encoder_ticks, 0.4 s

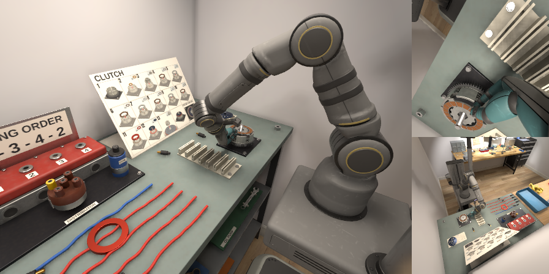R joints -15 27 -4 111 -47 65 -40, 411 -90 70, -10 -99 -14, 8 13 -99, 0, tips 13 35 104, 14 46 105, 5 38 53. Torso joints 493. Base. Camera 121 536 452, 48 -72 -51, -82 -57 3
1872,2359,2004,3312,1508,2785,1590,0,13,35,104,14,46,105,5,38,53,493,0,0,2048

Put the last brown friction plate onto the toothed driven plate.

1872,2352,2004,3315,1509,2789,1587,0,13,33,104,14,47,106,5,38,53,493,0,0,2048
